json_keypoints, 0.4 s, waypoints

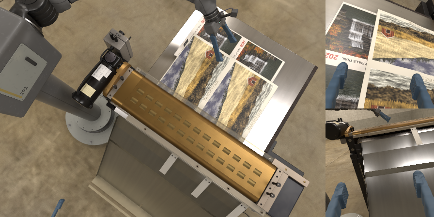R 444 -417 914, 15 97 -19, 99 -15 0, 124. L 731 526 993, 70 -24 -67, -15 -97 20, 119. Camera 671 -13 1889, -9 17 -98, 89 45 0
{"right": {"points": [426.0, -533.9, 936.7, 372.7, -406.7, 913.4, 514.7, -428.1, 914.0]}, "left": {"points": [647.2, 555.1, 1073.2, 720.6, 458.3, 1006.2, 741.5, 593.2, 978.8]}}

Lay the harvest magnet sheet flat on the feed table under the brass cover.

{"right": {"points": [426.0, -533.9, 936.7, 372.5, -406.7, 913.4, 514.9, -428.2, 914.0]}, "left": {"points": [599.9, 575.1, 1147.0, 673.4, 476.7, 1080.5, 694.6, 615.4, 1052.4]}}
